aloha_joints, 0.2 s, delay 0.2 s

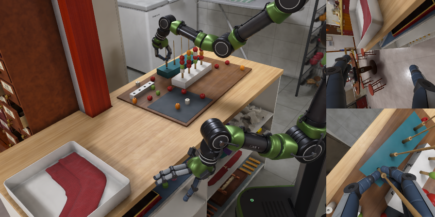R joints 35 41 67 8 -78 138, 611 -622 118, -20 -24 -95, -98 -3 21, 0, tips 0 -9 146, 12 8 147, -12 8 146. L joints 15 5 113 0 -104 0, 593 352 103, 78 20 -60, -58 -15 -80, 126, tips 0 75 145, 12 -74 147, -12 -74 147. Torso joints 636. Base. Camera 581 1011 861, 3 -83 -56, -100 0 -6
[0.256, 0.084, 1.972, 0.005, -1.822, -0.004, 1.00, 0.000, 0.075, 0.145, 0.012, -0.074, 0.147, -0.012, -0.074, 0.147, 0.605, 0.713, 1.165, 0.139, -1.366, 2.401, 0.00, 0.000, -0.009, 0.146, 0.012, 0.008, 0.147, -0.012, 0.008, 0.146, 0.636, 0.000, 0.000, 0.000]

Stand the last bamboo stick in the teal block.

[0.256, 0.085, 1.972, 0.005, -1.822, -0.004, 1.00, 0.000, 0.075, 0.145, 0.012, -0.074, 0.147, -0.012, -0.074, 0.147, 0.605, 0.705, 1.142, 0.142, -1.335, 2.397, 0.00, 0.000, -0.004, 0.144, 0.012, 0.004, 0.145, -0.012, 0.006, 0.146, 0.636, 0.000, 0.000, 0.000]
